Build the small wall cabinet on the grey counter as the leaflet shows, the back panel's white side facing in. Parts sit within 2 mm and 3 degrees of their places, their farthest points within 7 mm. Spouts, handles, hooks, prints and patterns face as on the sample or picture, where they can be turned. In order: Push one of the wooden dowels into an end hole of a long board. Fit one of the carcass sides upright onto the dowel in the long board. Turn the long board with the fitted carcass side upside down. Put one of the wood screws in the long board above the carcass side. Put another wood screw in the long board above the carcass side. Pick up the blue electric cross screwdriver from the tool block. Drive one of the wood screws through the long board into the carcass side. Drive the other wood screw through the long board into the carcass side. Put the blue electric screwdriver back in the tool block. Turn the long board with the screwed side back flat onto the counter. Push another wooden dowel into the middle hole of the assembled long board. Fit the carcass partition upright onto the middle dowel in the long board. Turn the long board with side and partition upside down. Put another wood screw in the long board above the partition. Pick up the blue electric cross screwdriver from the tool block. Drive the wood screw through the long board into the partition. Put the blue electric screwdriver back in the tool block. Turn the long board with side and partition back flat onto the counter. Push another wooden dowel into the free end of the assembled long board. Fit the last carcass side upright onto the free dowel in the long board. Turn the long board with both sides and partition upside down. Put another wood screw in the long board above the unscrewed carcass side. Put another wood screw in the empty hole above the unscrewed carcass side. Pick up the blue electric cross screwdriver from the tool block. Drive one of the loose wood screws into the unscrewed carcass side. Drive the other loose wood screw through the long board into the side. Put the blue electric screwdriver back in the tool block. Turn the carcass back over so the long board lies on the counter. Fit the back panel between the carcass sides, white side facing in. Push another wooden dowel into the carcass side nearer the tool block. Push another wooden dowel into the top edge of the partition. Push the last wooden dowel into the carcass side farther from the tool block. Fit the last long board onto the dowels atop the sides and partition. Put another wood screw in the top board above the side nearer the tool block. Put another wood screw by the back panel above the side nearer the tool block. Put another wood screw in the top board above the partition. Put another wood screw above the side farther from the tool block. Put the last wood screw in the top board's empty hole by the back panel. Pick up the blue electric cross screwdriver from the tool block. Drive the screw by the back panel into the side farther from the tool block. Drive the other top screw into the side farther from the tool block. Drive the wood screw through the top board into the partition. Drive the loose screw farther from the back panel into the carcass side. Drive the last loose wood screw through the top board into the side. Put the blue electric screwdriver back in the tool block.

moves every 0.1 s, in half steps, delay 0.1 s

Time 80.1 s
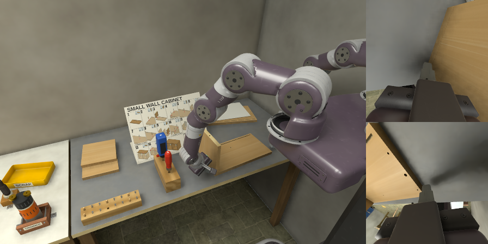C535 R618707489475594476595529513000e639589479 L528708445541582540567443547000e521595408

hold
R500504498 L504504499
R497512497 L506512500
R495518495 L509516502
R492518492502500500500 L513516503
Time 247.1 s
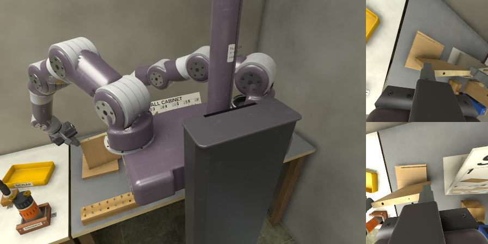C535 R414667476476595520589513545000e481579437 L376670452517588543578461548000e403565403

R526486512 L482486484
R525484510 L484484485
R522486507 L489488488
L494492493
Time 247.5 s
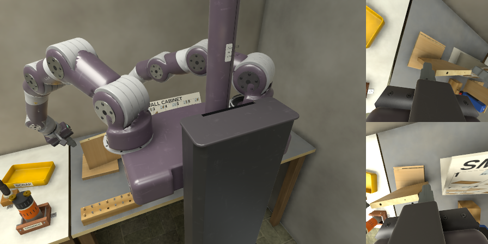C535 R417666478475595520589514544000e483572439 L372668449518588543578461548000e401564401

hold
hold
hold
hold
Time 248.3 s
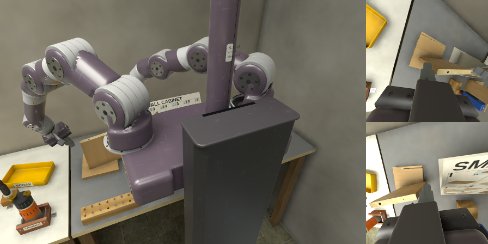C535 R419665479476595520589513544000e483571440 L371667448518588543578461548000e401564400

R505484497 L501484496
L503490497
hold
hold
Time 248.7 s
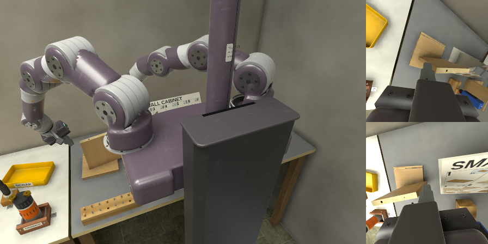C535 R419663479476595520589513544000e483569440 L371665448518588543578461548000e401562400

hold
R510474498 L501480496499504502540
R521452495500502500500 L502462491500510506540
R544444493498504499500 L508462492497520513538
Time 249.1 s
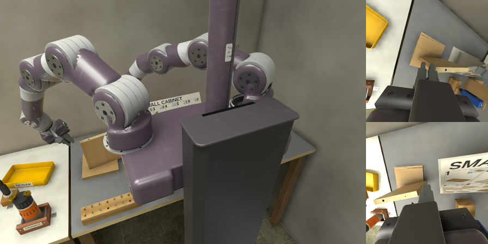C535 R419659479475595520589514544000e483566440 L370663448517589543580462547025e401560400

R567444495495504497500 L514472497494534518500
R594450503493504496500 L517484504494550524500
R612460511492506492500 L518496508491562529500
R624466516492508492500 L521502511489568532500
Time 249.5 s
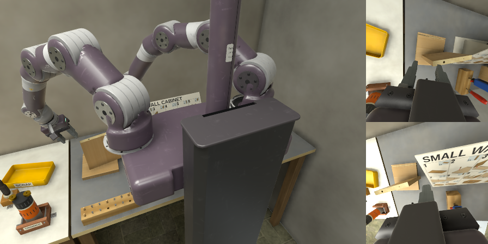C535 R436649479478596517590513541000e489548441 L373658448515593535595477521048e404554402

R626468518492508492500 L521502509488568528500
R631468519492508492500 L520502507488568526500
R631468519492508492500 L520500507487570524500
R631468519492508492500e566458516 L521500509485570522500
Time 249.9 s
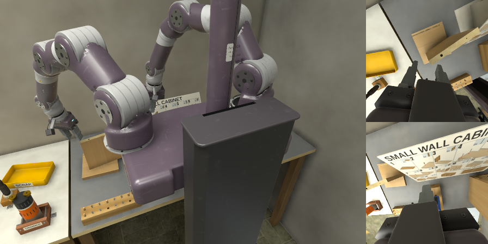C535 R462642483483598513593511535000e502533445 L377659450509598520596497471048e408552408

R631470519491508490500e567464514 L521500511484570518500
R630474517491508490500 L526502512485568514500
R629476513494506491500 L531502517485560512500
R630484507494506491500 L541504523488546509500
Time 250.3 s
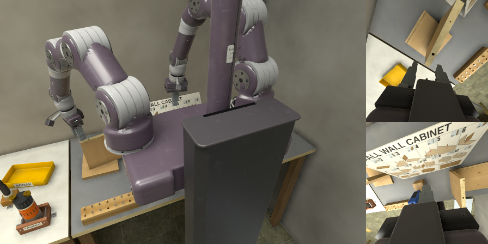C535 R490636486489599508595508529000e517524448 L382660453503600506568502427048e413552414

R635490503493508489500 L546504528491532506500
R636494499493508489500 L541502525497516503500
R633498497494508491500 L532500521
R620500494494508491500 L517500510
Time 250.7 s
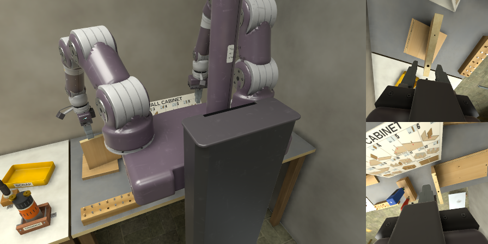C535 R518635487495600504597504524000e532519450 L390661458499600500552500414048e420553420

R601500493494506491500
R573498496
R545498497497502495500
R524500496
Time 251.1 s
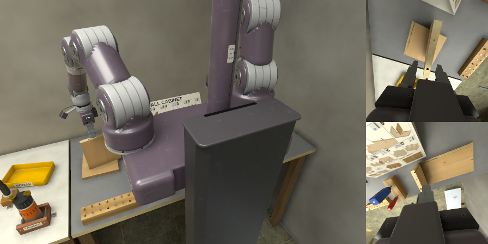C535 R537635487498600501598501520000e543518451 L392661459500600500552500415048e421553421

R508500498
hold
hold
R501498498
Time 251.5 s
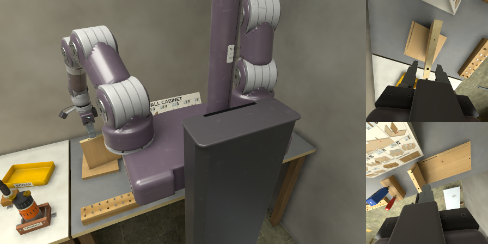C535 R539635487500600500598500519000e544518452 L391661459500600500552500415048e421553421

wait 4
L500498498
hold
hold
hold
L503506497
R500500498 L505516495500500498500
L507528494
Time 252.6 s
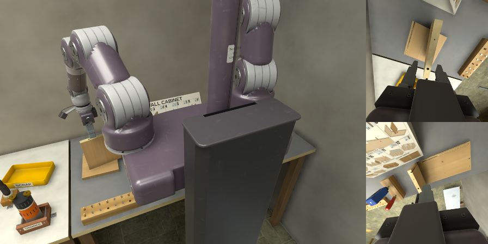C535 R539635486500600500598500519000e544518452 L391662459500600500552500415048e420553421

L507538494
R501498498 L503540495
L501542498
L501540498
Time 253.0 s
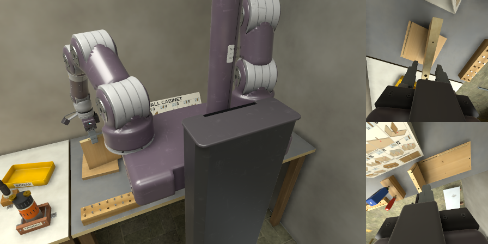C535 R539635486500600500598500519000e544518452 L392670458501600500552499415048e420559422

L503540497
L501532498
L500520500
L500508500
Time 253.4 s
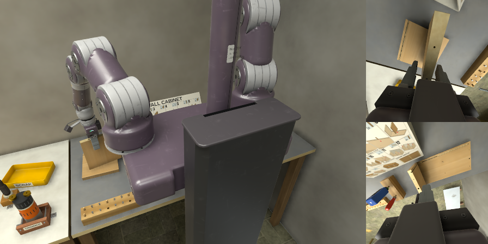C535 R539635486500600500598500519000e544518452 L393679458501600500552499415048e419567422

hold
L501498498
hold
L501498498500498500460
L501498498500498500460
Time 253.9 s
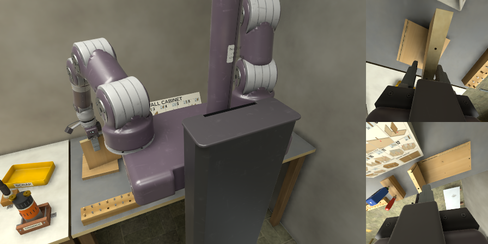C535 R539635486500600500598500519000e544518452 L392680458501600500552500415048e419569422

L501498498500500500460
L501498498500500500478
hold
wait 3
L500486500
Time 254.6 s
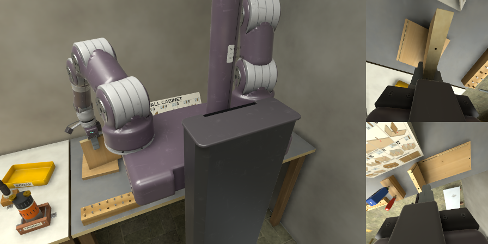C535 R539635486500600500598500519000e544518452 L393680458501600500553500415022e419569422

L500472500
L502462500
L503456497
L501456498
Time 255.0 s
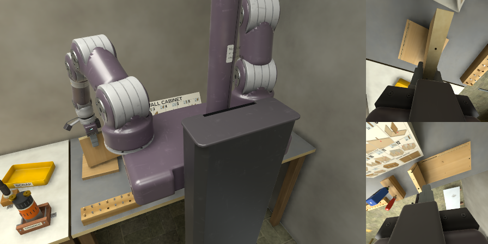C535 R538635487500600500598500519000e544518452 L393675458501600500553500415022e419564422

L501462498
L502476500
hold
hold
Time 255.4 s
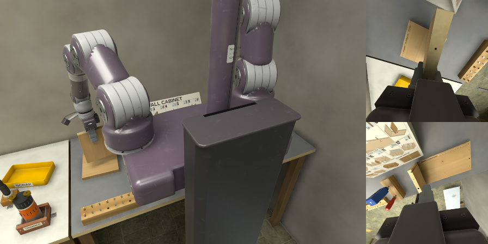C535 R539635486500600500598500519000e544518452 L393669458501600500553499415022e420558422

hold
hold
hold
L503482495500506500500
L508468492500514500500
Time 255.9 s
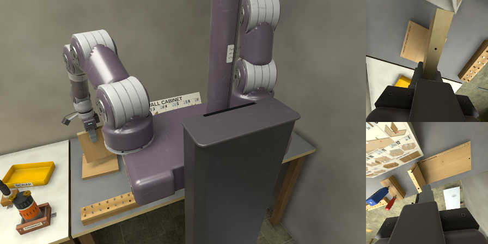C535 R539635486500600500598500519000e544518452 L393669458501600500553499415022e420558422

L518450491502524500500
L531436492502532500500
L545424499500538500500
L557422504498542499500
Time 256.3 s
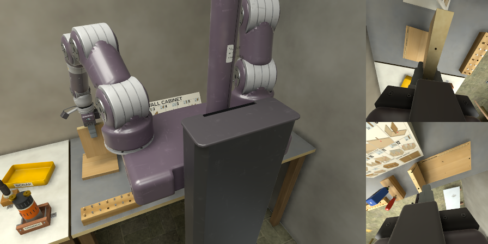C535 R538635486500600500598500519000e544518452 L396659457500600501538501407022e423548420

L566420510500544498500
L569424511500544500500
L569424513500544500500
L569424513500546498500
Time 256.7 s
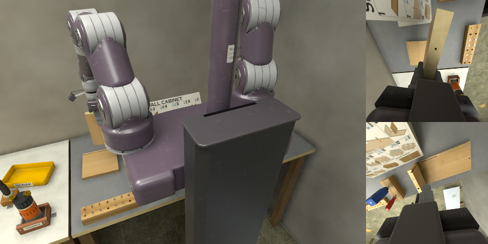C535 R539635486500600500598500519000e544518452 L409643459500600500506500400022e433533418

L571424513500546498500
L569424513500544498500
L569424513500544498500
L572422515502546500500
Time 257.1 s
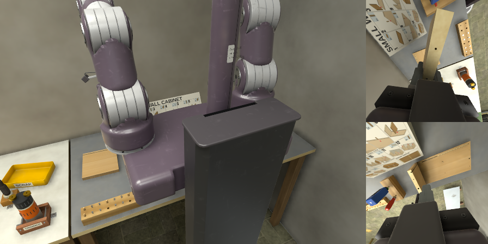C535 R539635486500600500598500519000e544518452 L424627461500600500473500404022e443522415

L571426513502546500500
L572428515500544498500
L577440518500546498500
L581460519500546500500
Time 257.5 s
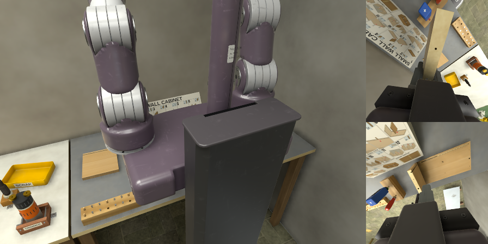C535 R539635486500600500598500519000e544518452 L440612465500600500442500419022e453513410

L587482519500546500500
L592500520500544498500
L588508521501542498500
L577510518501536498500
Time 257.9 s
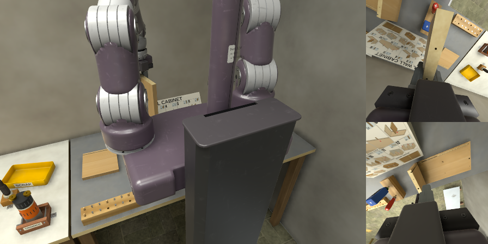C535 R539635486500600500598500519000e544518452 L458608469500600500418499443022e461511411

L557510512500526500500
L535506508500516500500
L517500502500508498500
hold
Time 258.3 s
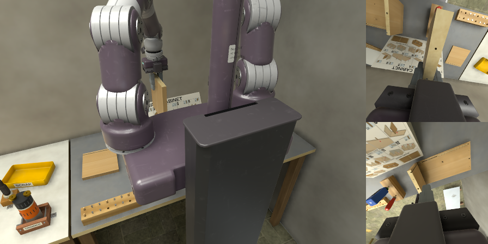C535 R539635487500600500598500519000e544518452 L471610472499600500408499461022e467514414

hold
hold
hold
hold
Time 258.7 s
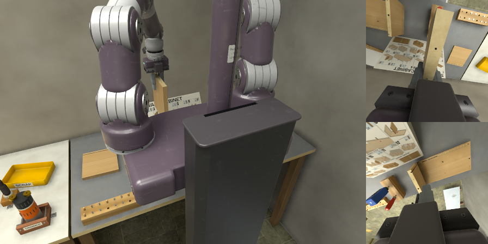C535 R539635487500600500598500519000e544518452 L472610472500600500407500462022e467514414

hold
L499498494
hold
L499496496
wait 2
B499498500
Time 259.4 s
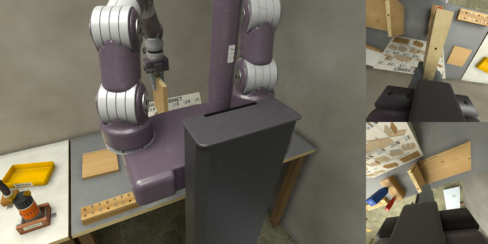C535 R539635487500600500598500519000e544518452 L472610472500600500407500462022e467514414

B496490500
B491479500
B486469500
B482460500
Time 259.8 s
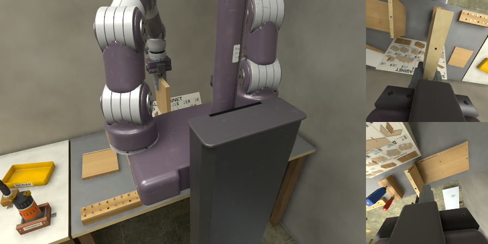C535 R544635486501600500598499520000e548518452 L476611472501600500407501462022e472514414

B479452500
B477446500
B475442500
B474442500
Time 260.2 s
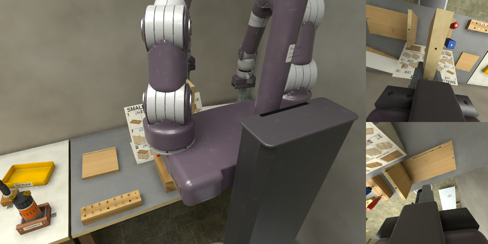C535 R569635486500600500598500519000e571518452 L502610472500600500407500462022e494514414

B474441499
B476444499
B476447500
B480455500
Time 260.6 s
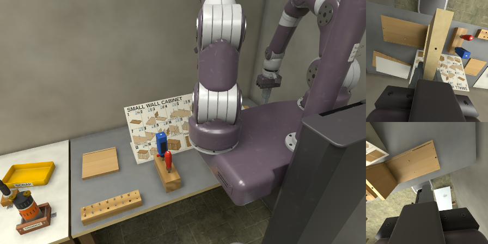C535 R597635486500600500598500519000e599518451 L530610472500600500407500462022e522514414

B483461500
B488471500
B492482500
B496492500
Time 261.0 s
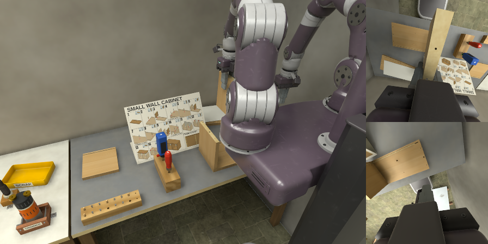C535 R614635486500600500598501519000e617518451 L547610471500600500407500462022e540514414

hold
hold
hold
hold
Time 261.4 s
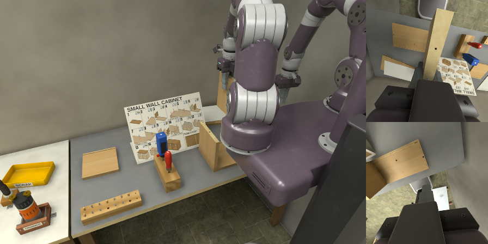C535 R614635486500600500598500519000e619518451 L546610471500600500407500462022e542514414

hold
hold
hold
hold
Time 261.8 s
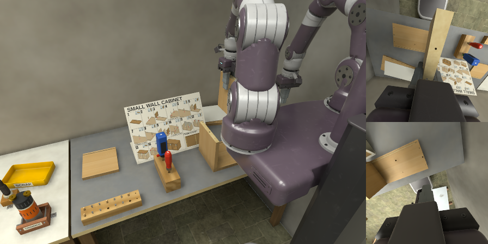C535 R615635486500600500598500519000e619518451 L548610471500600500407500462022e543514413

L502508500
L510522506
L521542511
L529560515
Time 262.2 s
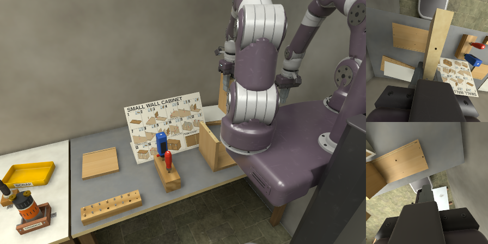C535 R614635486500600500598500519000e619518451 L549614473500600500407500462022e543516415

L534574520
L537584524
L537588526
L537586524
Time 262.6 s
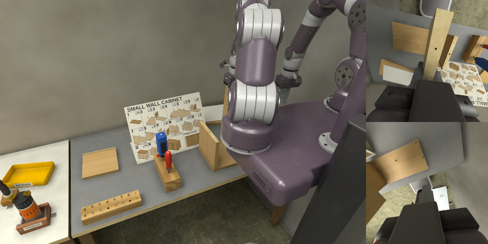C535 R615635486500600500598500519000e619518451 L557632478500600499407500462022e548527424

L539586523
L539586525502502500500
L539588525
L537584524
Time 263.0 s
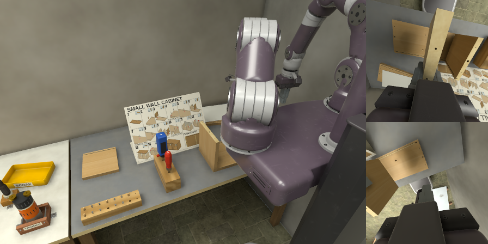C535 R615635486500600500598500519000e619518451 L565652483500600499407499463022e553545433

L534578520
L529566517
L522548513
L514526507
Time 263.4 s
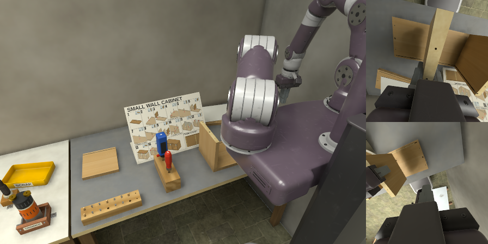C535 R615635486500600500598500519000e619518451 L572669488500600499407499463022e558564437

L504510501
L500500498
hold
hold
hold
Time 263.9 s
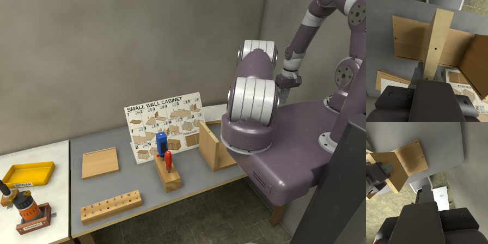C535 R615635486500600500598500519000e619518451 L574671489500600500407500463022e559569438

hold
L485498491500500498500
L472502486
L469506485
L478510487
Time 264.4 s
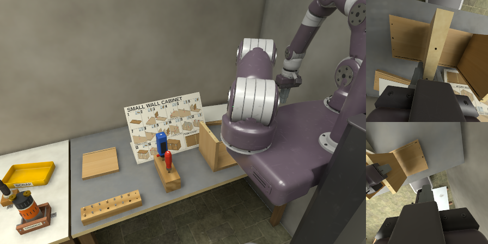C535 R615635486500600500598500519000e619518451 L570672488501600500407501463022e557568438

L487514491
L497514495
L499512496
L499508496
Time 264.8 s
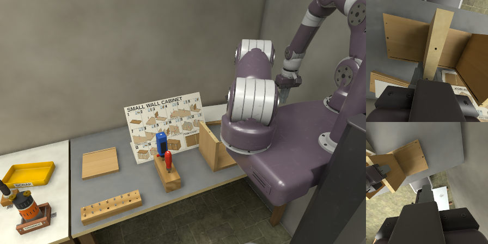C535 R615635486500600500598500519000e619518451 L568676487501600500407500463022e556570438

L499504496
hold
hold
hold
L499510496
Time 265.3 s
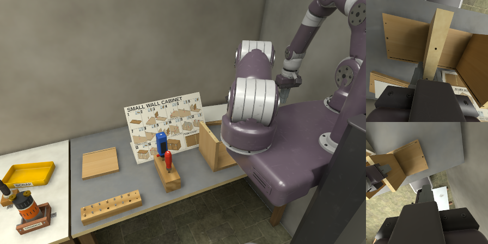C535 R615635485500600500598500519000e619518451 L568677487500600500407500463022e556571438

L499520496
L499526496
L499532496
L499536496500500498500
